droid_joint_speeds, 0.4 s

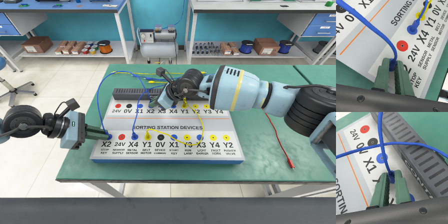R joints 98 19 -92 83 -96 38 -7, 570 63 916, 24 65 -72, 94 -35 -1, 11. L joints 88 75 -87 123 -83 39 -33, 419 228 916, 23 -64 -74, -94 -35 1, 11. Torso joints 451. Base. Head 0 51. Camera 162 0 1360, 63 0 -78, 0 -100 0

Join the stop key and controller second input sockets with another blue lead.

[0.00, 0.02, 0.01, 0.03, -0.01, -0.01, 0.01, 1.00, 0.00, 0.00, 0.01, 0.01, 0.02, 0.00, -0.02, 1.00, 0.004, 0.000, 0.000, 0.000, 0.00, 0.00]
